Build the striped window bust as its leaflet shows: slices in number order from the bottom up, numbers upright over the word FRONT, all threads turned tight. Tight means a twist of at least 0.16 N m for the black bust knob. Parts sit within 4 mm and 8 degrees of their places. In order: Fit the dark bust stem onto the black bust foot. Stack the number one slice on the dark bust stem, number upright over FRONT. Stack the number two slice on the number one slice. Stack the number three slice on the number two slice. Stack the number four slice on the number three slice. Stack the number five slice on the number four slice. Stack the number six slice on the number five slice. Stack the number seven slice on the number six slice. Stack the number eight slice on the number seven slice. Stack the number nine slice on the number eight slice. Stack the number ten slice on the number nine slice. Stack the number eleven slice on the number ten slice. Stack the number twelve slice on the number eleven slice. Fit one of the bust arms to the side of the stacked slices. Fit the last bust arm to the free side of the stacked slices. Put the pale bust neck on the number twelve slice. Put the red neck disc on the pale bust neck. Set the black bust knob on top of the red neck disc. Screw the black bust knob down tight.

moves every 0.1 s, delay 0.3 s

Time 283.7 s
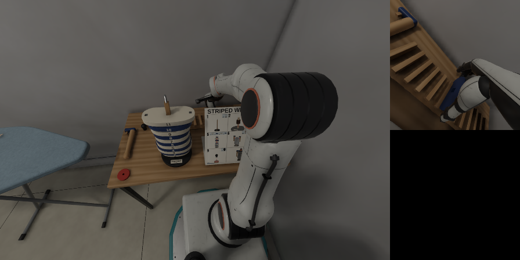C550 R531646404523597492478513597136t522495678i532663670m505642678r478679658l453654641e533534285

hold
R499483498501501501500
R495466495502503501500
R484452488504508503500
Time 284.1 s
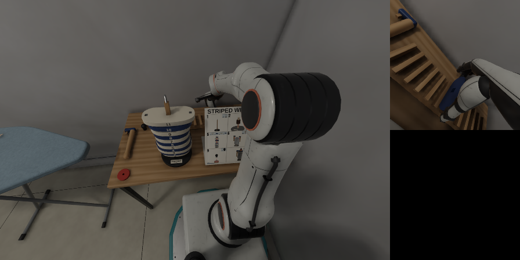C550 R531645404524597492478513597136t522495678i531663670m505642678r478679658l453654641e533533284

R474447481505513505500
R471443479507517506500
R471443480508519508500
R473444481509520510500
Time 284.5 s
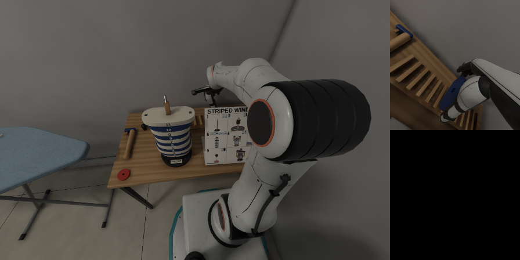C550 R526630401520598495487508599136t522495678i531663670m505643678r478679658l453654641e533532276

R475444482510520511500
R474444482511520511500
R474446482512519511500
R474447479513519512500
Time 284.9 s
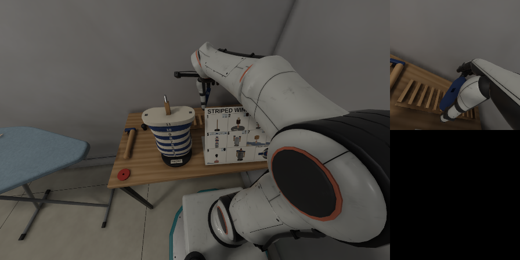C550 R513605393507600506516493599136t522495678i531663670m505643678r478679658l453654641e535530259

R474446476514518512500
R473447472514516512500
R474448469515515512500
R476452466516515512500
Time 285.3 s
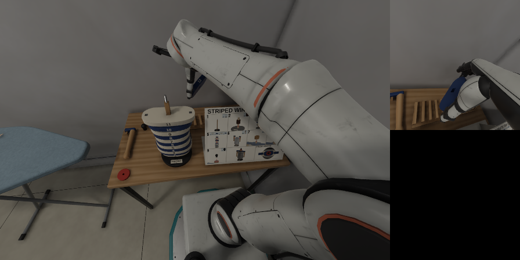C550 R501581386495596526546479586136t522495678i531663670m505642678r478679658l453654641e541531248

R477455463517514513500
R479462460516512514500
R482468457517511514500
R484477456517510514500
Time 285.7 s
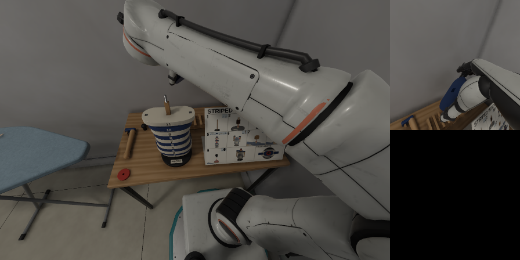C550 R490558374489584553570469565136t522495678i531663670m505642678r478679658l453654641e551533245

R485484455517509515500
R486495454517508516500
R487508453517508516500
R490525453518507515500
